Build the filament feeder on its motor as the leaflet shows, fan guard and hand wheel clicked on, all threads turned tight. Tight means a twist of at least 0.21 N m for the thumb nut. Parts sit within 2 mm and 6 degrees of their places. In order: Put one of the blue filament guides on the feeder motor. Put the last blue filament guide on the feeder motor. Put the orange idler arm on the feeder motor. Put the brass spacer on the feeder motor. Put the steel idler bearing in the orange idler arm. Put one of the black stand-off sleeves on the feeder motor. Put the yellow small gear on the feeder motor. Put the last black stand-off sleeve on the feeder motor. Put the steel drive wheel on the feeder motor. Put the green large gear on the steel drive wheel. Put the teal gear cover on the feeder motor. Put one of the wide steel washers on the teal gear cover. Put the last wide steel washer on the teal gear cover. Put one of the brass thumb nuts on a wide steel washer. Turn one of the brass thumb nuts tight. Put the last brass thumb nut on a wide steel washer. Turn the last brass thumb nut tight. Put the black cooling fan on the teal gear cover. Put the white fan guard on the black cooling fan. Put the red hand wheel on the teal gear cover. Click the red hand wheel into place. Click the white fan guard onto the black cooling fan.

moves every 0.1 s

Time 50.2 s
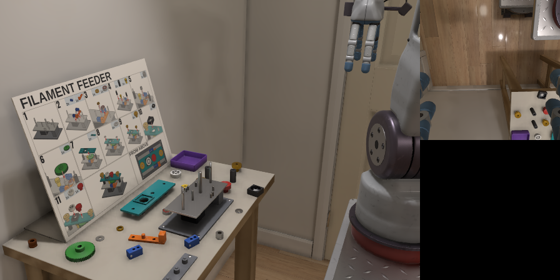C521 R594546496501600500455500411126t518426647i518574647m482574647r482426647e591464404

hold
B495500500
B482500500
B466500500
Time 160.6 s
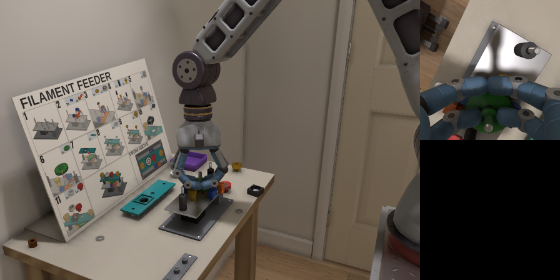C521 R496603447501599486400500493000t518492630i518504630m482514630r482483630e559476430

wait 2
Rt500500499i500500499m500498499r500502499
Rt500495500i500507500m500501500r500500499
Rt500489501i500514500m500505500r500498500
Rt500489500i500515500m500506500r500497500
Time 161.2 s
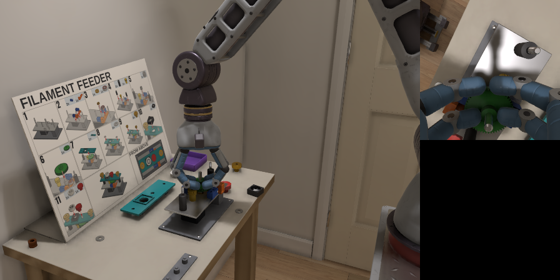C521 R496603447501599486400500493007t518487630i518510630m482515631r482482630e559476430

Rt500492500
Rt500497500
hold
Rt500501500i500500501
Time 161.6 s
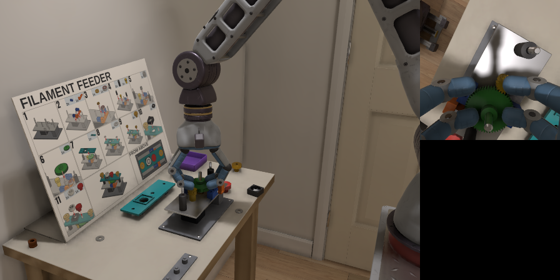C521 R496603447501599486400500493026t518479631i518520630m482520631r482480630e559476430

hold
hold
hold
R500488500
R500477500
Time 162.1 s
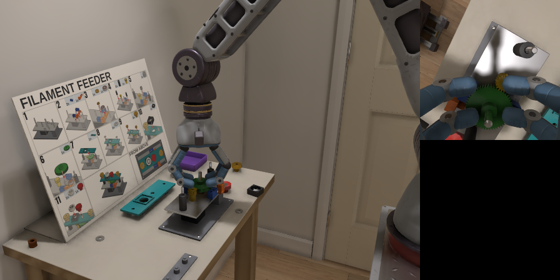C521 R496602447501599486400500493024t518480630i518520631m482520631r482480630e560475430

R500471500
R500476500
R500484500
hold
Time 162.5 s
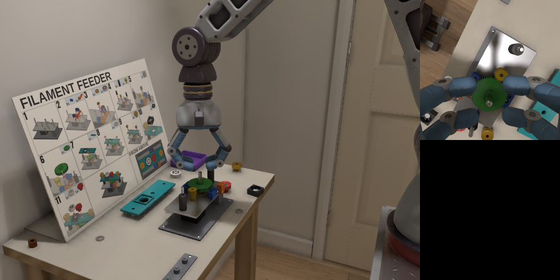C521 R496592447501599487400500494024t518480630i518520631m482520631r482480630e565472428

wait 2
Rt500498503i500502502m500502503r500498503
Rt500487511i500513510m500513511r500487511
Rt500472516i500533517m500533517r500467517
Rt500456514i500542514m500541514r500459514
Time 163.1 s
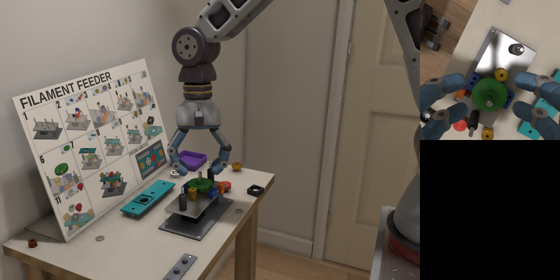C521 R496592447501599486400500493065t518461645i518541645m482541645r482459645e565472428

Rt500464506i500537506m500537506r500463506
Rt500473499i500525499m500525499r500475499
Rt500488498
hold
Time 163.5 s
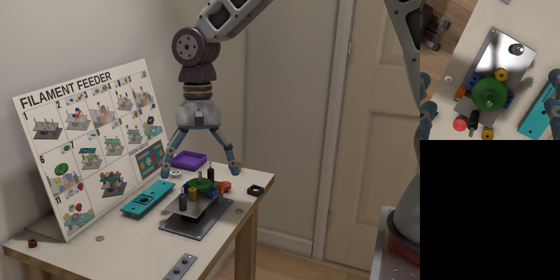C521 R496592447501599486400500493126t518426647i518573647m482573647r482427647e565472428

hold
R500488500t500509500i500497500m500497500r500504500
R498477501500501500500t500512500i500493500m500493500r500507500
R489472505501505500500t500511500i500490500m500490500r500510500
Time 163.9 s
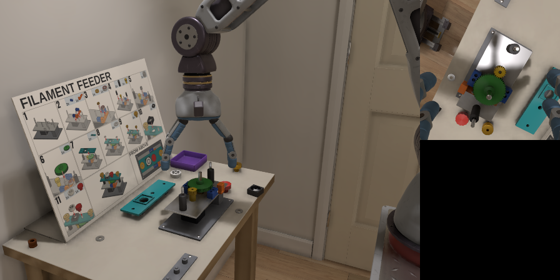C521 R495586447501599487400500495117t518436647i518568647m482568647r482432647e567471427

R479478510502510500500t500508499i500490499m500490499r500510499
R471494514504514500500t500506499i500490499m500490499r500511499
R467511517505516500500t500505500i500490500m500490500r500511500
R464522518505517499500t500505500i500489500m500489500r500511500
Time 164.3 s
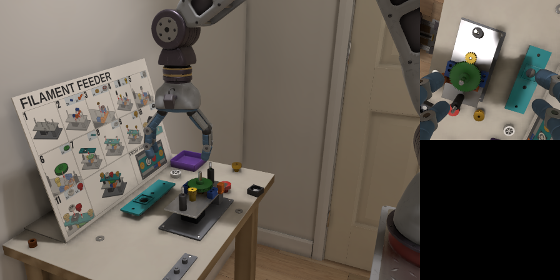C521 R483585453499600492401500515096t518443647i518556647m482556647r482445646e562474429

R465523518504517499500t500505500i500489500m500489500r500511500
R466525516504517499500t500506500i500489500m500488500r500511500
R468526515504516500500t500507500i500489500m500488500r500511500
R473529513504513500500t500508500i500489500m500490500r500505500
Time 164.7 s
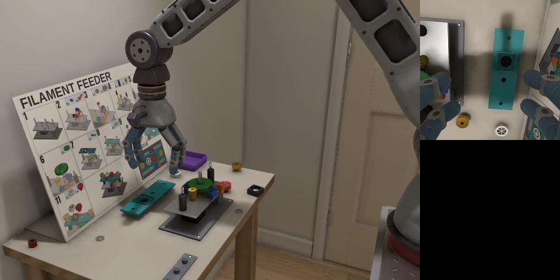C521 R470595460499600498407500537075t518451647i518543647m482542647r482458646e548483433

R480531510503509499500t500508500i500495500m500495500r500505500
R488529506502505500500t500509500i500496500m500496500r500504500
R494524503501503500500t500508500i500498500m500498500
R499514501t500502500i500491499m500491499r500509499
